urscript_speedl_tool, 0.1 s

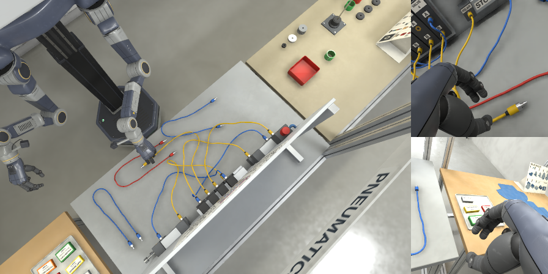R -716 1072 70, 28 94 -19, 8 -21 -97, 28, tips 15 25 124, 24 68 125, 6 68 125, -10 40 66, -21 39 60. L -301 1244 195, -8 99 -11, -66 3 75, 27, tips 15 -26 124, 23 -68 126, 6 -68 125, -10 -40 66, -22 -39 60. Base. Camera 2173, 0 97 24, 100 0 0

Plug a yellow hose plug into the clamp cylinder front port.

speedl(in_tool([0.000, 0.000, 0.000, 0.00, 0.00, 0.00]), a=5) # right
rq_move(180) # right
set_thumb([0.000, 0.000, 0.000]) # right
set_index([0.000, 0.000, 0.000]) # right
set_middle([0.000, 0.000, 0.000]) # right
set_ring([0.000, 0.000, 0.000]) # right
set_little([0.000, 0.000, 0.000]) # right
speedl(in_tool([0.037, 0.001, 0.064, 0.00, 0.00, 0.00]), a=5) # left
rq_move(183) # left
set_thumb([0.000, 0.000, 0.000]) # left
set_index([0.000, 0.000, 0.000]) # left
set_middle([0.000, 0.000, 0.000]) # left
set_ring([0.000, 0.000, 0.000]) # left
set_little([0.000, 0.000, 0.000]) # left
set_base([0.000, 0.000, 0.00])
